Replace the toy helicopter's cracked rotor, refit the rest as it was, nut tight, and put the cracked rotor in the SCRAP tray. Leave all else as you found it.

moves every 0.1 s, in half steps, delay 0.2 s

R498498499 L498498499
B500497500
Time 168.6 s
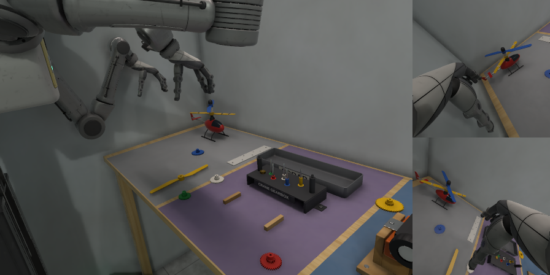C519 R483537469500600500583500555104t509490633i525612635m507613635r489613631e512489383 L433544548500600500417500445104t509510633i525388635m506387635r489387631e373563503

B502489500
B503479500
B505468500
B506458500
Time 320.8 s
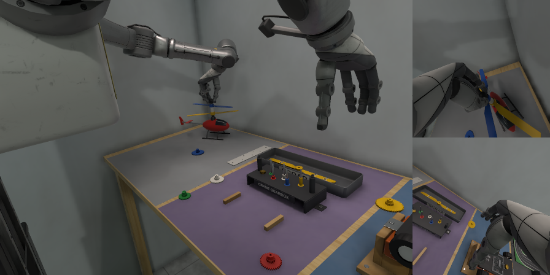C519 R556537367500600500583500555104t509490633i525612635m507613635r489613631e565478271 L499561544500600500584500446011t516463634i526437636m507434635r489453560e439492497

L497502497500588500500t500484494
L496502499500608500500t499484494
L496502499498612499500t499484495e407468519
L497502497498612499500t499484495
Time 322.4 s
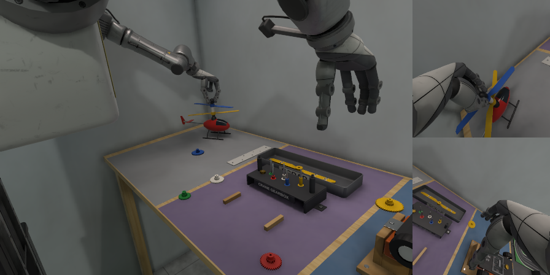C519 R556537367500600500583500555104t509490633i525612635m507613635r489613631e565478271 L499561544500600500412500453013t516464634i526436636m506434635r489453560e402471502

L498498496500446500500t499507500i500492499m500492500r500502505e494544498
L500498497502418501500i499493500m501494500
L500498500503408500500i499496500m501498500r500501507
L501496498501406498500t500501500m501501500r500501506
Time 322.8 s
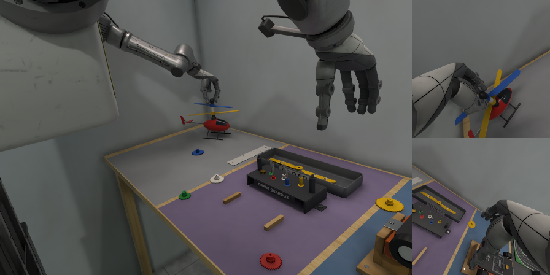C519 R556537367500600500583500555104t509490633i525612635m507613635r489613631e565478271 L498561544500600499427499432025t515469634i526430635m506427635r489455563e401474502

L501498496500406500500i500501500m500502500r500501505e564530501
L501498496502406501500r500501503
L501498496500406503500
L501498496500406503500r500500501
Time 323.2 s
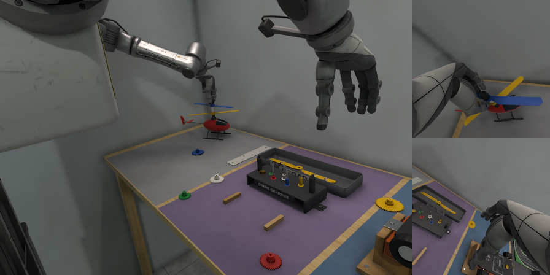C519 R556537367500600500583500555104t509490633i525612635m507613635r489613631e566478271 L499560544501600499479500402028t515471634i525427635m507427635r489456570e408482502

L500498497500408503500e600522487
L500498497500406503500
L500496497500406503500e601518475
L499498494500424503500
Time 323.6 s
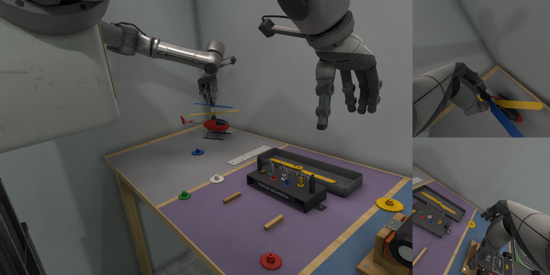C519 R556537367500600500583500555104t509490633i525612635m507613635r489613631e566478271 L499561544501600500547499412027t515471634i525428635m506428635r489457571e424488501

L501496496500462503500
hold
L497496497
L497498497500500500500
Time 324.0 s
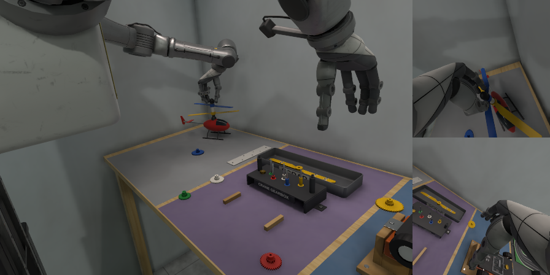C519 R556537367500600500583500555104t509490633i525612635m507613635r489613631e565478271 L499561544500600500585500447027t515471634i525428635m506428635r489457571e439491497

L498498499
L500498500
L500498503t500497500i500503500m500502500
Lt501496500i500505500m500504500
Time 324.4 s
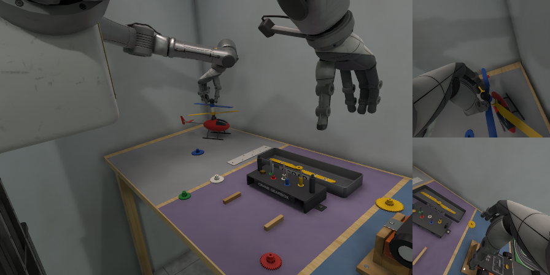C519 R556537367500600500583500555104t509490633i525612635m507613635r489613631e565478271 L499560544500600500585500447027t515471634i525428635m506428635r489457571e439491497

Lt501496500i500505500m500504500
Lt501496500i500505500m500504500
Lt501496500i500505500m500504500
Lt500501500i500505500m500504500
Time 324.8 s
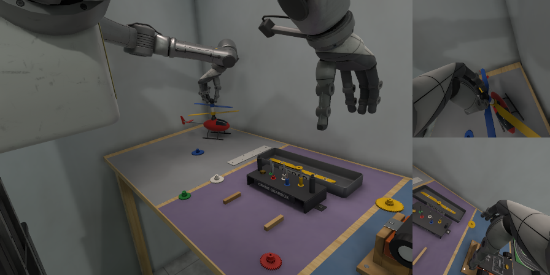C519 R556537367500600500583500555104t509490633i525612635m507613635r489613631e565478271 L499561544500600500585500447019t516467634i525433635m506432635r489457571e440491497

Li500501500m500504500
Lm500505500
Lt501493499i499504499m500501499
Lt501486497i499507498m500503498r500500497
Lt501489497i499506498
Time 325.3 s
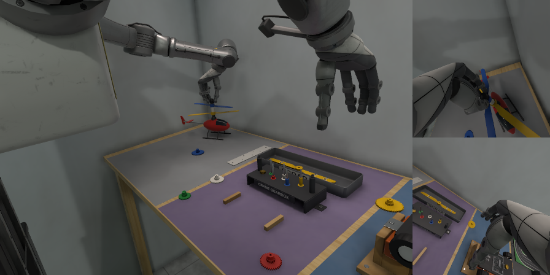C519 R556537367500600500583500555104t509490633i525612635m507613635r489613631e565478271 L499561544500600500585500447015t515468634i526436636m507437636r489457571e440491497

Lt501489497i499506498m500504498r500500497
L497500497t501489497m500505498r500500497
L497504497t501489497r500500497
L498506499500520500500t501489497m500504498r500500497
L498504499500564500500t501487496i499507497m500505498r500499497
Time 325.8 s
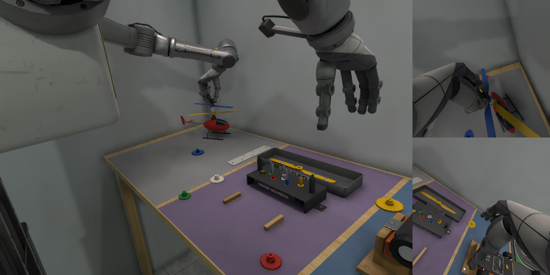C519 R556537367500600500583500555104t509490633i525612635m507613635r489613631e565478271 L499561544500600500585500447012t516465634i526438636m507437635r489457568e440491497

L496504499500598500500t501486496i499508497r500499497e417478525
L494504498500610500500t501484495i498508497m499506497r500499497
L494504498498612499500t501484495e405466517
L496504499498614499500t501484495r500499498
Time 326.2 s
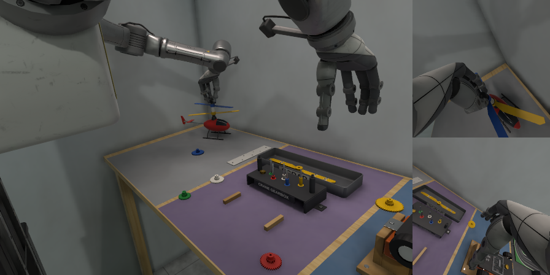C519 R556537367500600500583500555104t509490633i525612635m507613635r489613631e565478271 L499561544500600500557501418011t516465634i526439635m507437634r489456563e429488500

L496502499498614499500t501485495i498509497m500505498
L494502498498612499500t501485495r500498499
L494502498498610499500t500485495e446468499
L495502496498600499500t500485495
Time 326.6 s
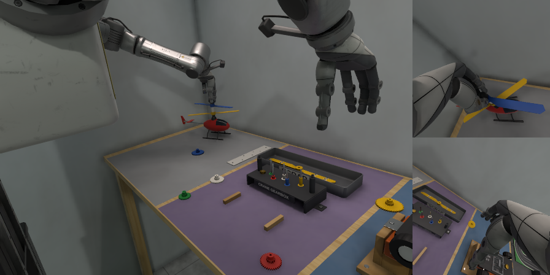C519 R556537367500600500583500555104t509490633i525612635m507613635r489613631e565478271 L499561544500600500488500401011t516464634i525438635m506438634r489455561e409481502

L497502497500588497500t500488497i499508498m500504499e499454502
L497500500500556497500t500495499i500503499m500502499
L497496500501522498500t500501500i500499500m500500499
Lm500499500
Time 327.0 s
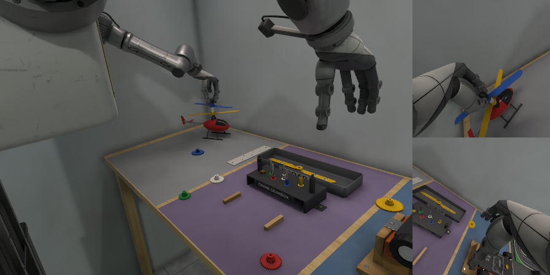C519 R556537367500600500583500555104t509490633i525612635m507613635r489613631e565478271 L499561544499600500418499443011t516464634i526438635m506437634r489453560e402473502

L498494499i499499500m500499500
Lt500500499i499499500m500499500
L497496497500496500500t500502500i500498500m500497500
Re500502503 L498498496499464502500t499504500i500496500m500496500e494534501
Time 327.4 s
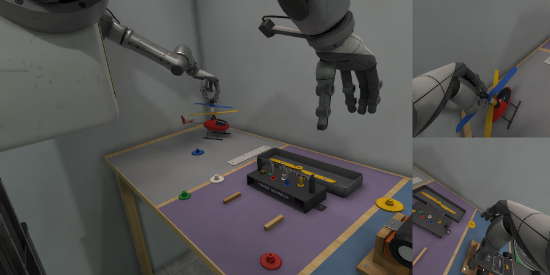C519 R556537367500600500583500555104t509490633i525612635m507613635r489613631e565478271 L499561544500600500413500451014t516466634i526436636m506436634r489453560e402470502

L500498497500424500500i500496499
L500498497501400498500t500501500i500496499m500498500r500501502
L501496498501392498500i500497500m500498501r500502505
L501498498502390501500r500503507e575538500
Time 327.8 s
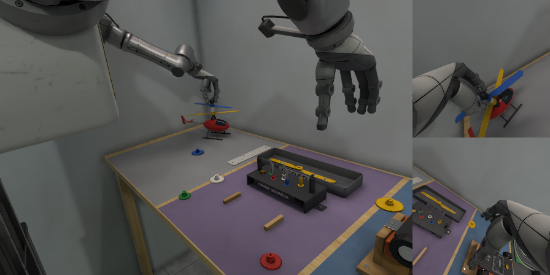C519 R556537367500600500583500555104t509490633i525612635m507613635r489613631e566478271 L499561544499600499429499429021t515470634i526432635m506432634r489453560e401476502

L500498497502390501500m501498501r500502507
L503496497502388501500t500501500r500501505e603534492
L501498496500388503500r500500503e611528486
L501496496500388503500r500500502e619524479
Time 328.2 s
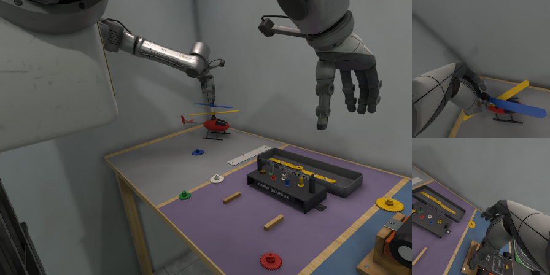C519 R556537367500600500583500555104t509490633i525612635m507613635r489613631e566477271 L499561545501600499502499400024t515469634i526429635m506430635r489456567e413484502

L501496496500390503500t500500501
L499496494500422503500
L498498493500466503500
hold
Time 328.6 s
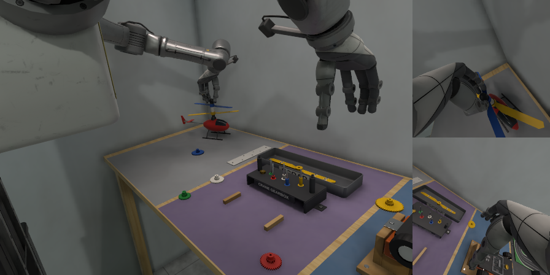C519 R556537367500600500583500555104t509490633i525612635m507613635r489613631e566477271 L499560545502600500575499434025t515470634i526429635m507429635r489456571e435489498

hold
L497498500
L497500500t501497500i500502500m500502500
Lt501494500i500505500m500505500
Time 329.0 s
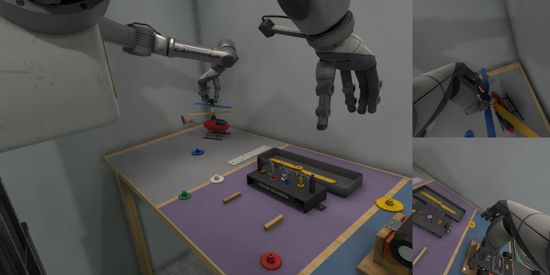C519 R556537367500600500583500555104t509490633i525612635m507613635r489613631e565477271 L499560544501600500584499446025t515470635i526429635m507429635r489456571e439490497

Lt501494500i500505500m500505500
Lt500499500i500505500m500505500
Li500505500m500505500
Li500501500m500506500
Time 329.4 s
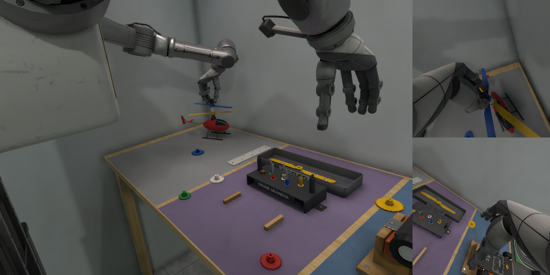C519 R556537367500600500583500555104t509490633i525612635m507613635r489613631e565477271 L499561544500600500584500446016t516465635i526433636m507433635r489456571e439491497

L498498499t501494498i500502499m500501499
Lt502486496i499504498m499502498r500500498
Lt502481495i499507498m499505497r500500497
Lt501484496r500500497
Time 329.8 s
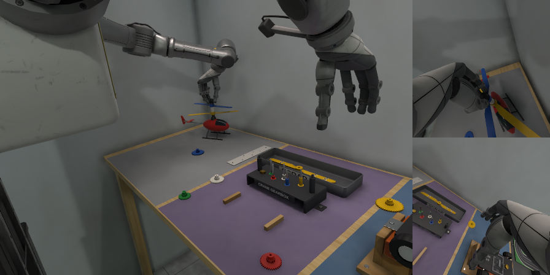C519 R556537367500600500583500555104t509490633i525612635m507613635r489613631e565477271 L498561544500600500584500446014t516467635i526436636m507437636r489456571e439491497

Lt501486496i498508497m500506497r500500497
L497502497t501489496r500500497
L498506499500508500500t501489497i498507498m500505498r500500497
L498504499500546500500t501489496i499507498r500499497e470490511
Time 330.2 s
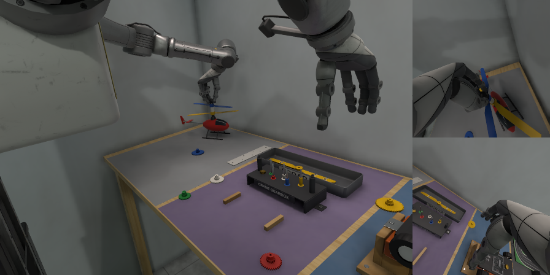C519 R556537367500600500583500555104t509490633i525612635m507613635r489613631e565477271 L499561544500600500584500446011t516463634i526435636m506436635r489456567e439491497

L498504499500588500500t501487496i499508498m500505498r500499497
L496504499500608500500t501485495i499509497m500506497r500499497
L494504498497612500500t501483495i498509497e407468519
L495504496497612500500t501484495r500499498
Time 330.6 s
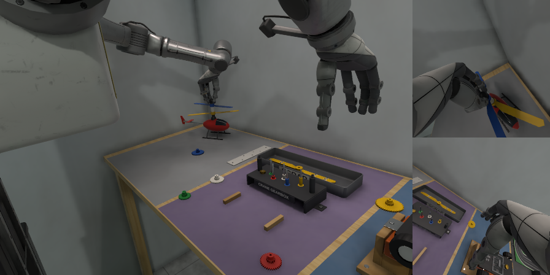C519 R556537367500600500583500555104t509490633i525612635m507613635r489613631e565477271 L499561545500600500562500421011t516464634i526436635m507437635r489455563e431488499

L498504496498612499500t501484495
L498504496498612499500t501484495r500499499e423470501
L495504496498610499500t501484495
L495502496498602499500t500484495
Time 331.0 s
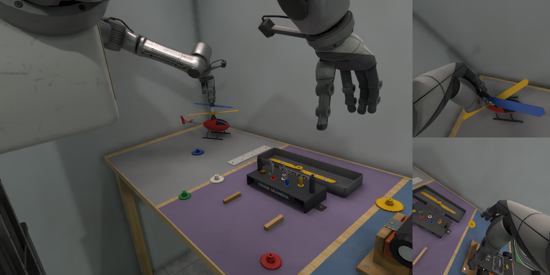C519 R556537367500600500583500555104t509490633i525612635m507613635r489613631e565478271 L499561545499600500484500401011t516463634i525435635m507437634r489454561e411481502

L495504496498594499500t500485495i498510497e493458502
L497502497498572499500t500491498i499506499m500504499
L498498499500536497500t500499500i500501500m500501500
L498496499t500501500i500499500m500499500
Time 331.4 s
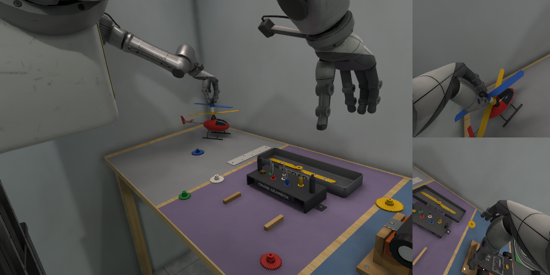C519 R556537367500600500583500555104t509490633i525612635m507613635r489613631e565477271 L499561544498600500421499439010t516463634i525435635m507437634r489454560e402473502

L497496497
L497494497t500500499i500499500m500499500
Li500499500m500499500
L499498494500484500500t499504499i500496499m500495499
